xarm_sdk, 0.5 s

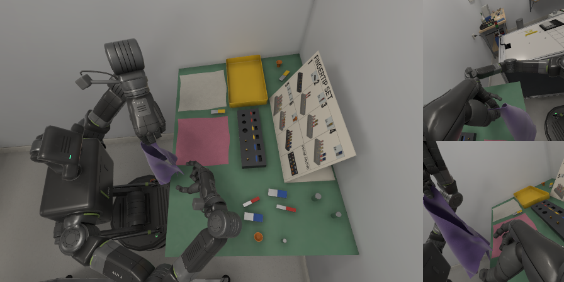R 497 -110 193, -78 46 -42, 51 86 0, 48, tips 15 4 125, 15 90 125, 6 44 74, -10 40 66, -22 39 60. L 446 -42 359, -21 -4 -98, -20 98 0, 0, tips 14 -40 125, 18 -52 126, 6 -45 63, -10 -43 56, -22 -42 51. Base. Camera 641 -347 846, -4 46 -89, 97 -20 -14
right.set_servo_cartesian([497.1, -109.8, 193.5, 179.5, -65.0, 149.9])
right.set_gripper_position(423)
right.move_thumb(15.2, 4.0, 124.5)
right.move_index(15.2, 89.6, 125.1)
right.move_middle(6.4, 43.9, 74.5)
right.move_ring(-9.8, 40.0, 66.1)
right.move_little(-21.6, 38.8, 59.6)
left.set_servo_cartesian([445.7, -41.6, 359.4, 179.7, -12.1, -168.2])
left.set_gripper_position(0)
left.move_thumb(14.4, -39.7, 125.1)
left.move_index(17.9, -52.1, 125.9)
left.move_middle(6.2, -44.8, 62.8)
left.move_ring(-9.9, -42.7, 55.8)
left.move_little(-21.7, -41.7, 51.2)
base.move(0.0, 0.0, 0.0)

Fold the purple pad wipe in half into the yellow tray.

right.set_servo_cartesian([497.1, -109.8, 193.4, 179.5, -65.0, 149.9])
right.set_gripper_position(419)
right.move_thumb(15.3, 4.7, 123.8)
right.move_index(15.3, 90.1, 125.0)
right.move_middle(6.4, 43.9, 74.6)
right.move_ring(-9.9, 40.0, 66.1)
right.move_little(-21.2, 39.5, 59.0)
left.set_servo_cartesian([445.6, -41.5, 359.5, 179.7, -12.1, -168.2])
left.set_gripper_position(4)
left.move_thumb(17.0, -55.6, 119.5)
left.move_index(19.2, -37.3, 120.4)
left.move_middle(6.3, -44.5, 62.9)
left.move_ring(-10.0, -42.8, 55.6)
left.move_little(-21.4, -41.7, 51.2)
